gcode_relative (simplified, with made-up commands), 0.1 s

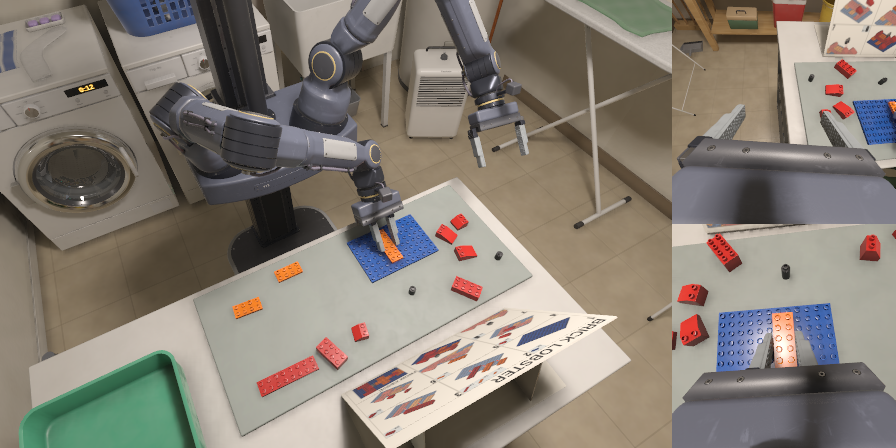R 473 113 892, 62 -2 -79, -3 -100 0, 31. L 458 451 1003, 75 -14 -64, -18 -98 0, 110. Base. Camera 909 -254 1748, -52 27 -81, 49 87 -2

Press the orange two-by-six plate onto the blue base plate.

T1 G91 G1 X0.0 Y0.0 Z0.0 A0.0 B0.0 C0.0 S0.2
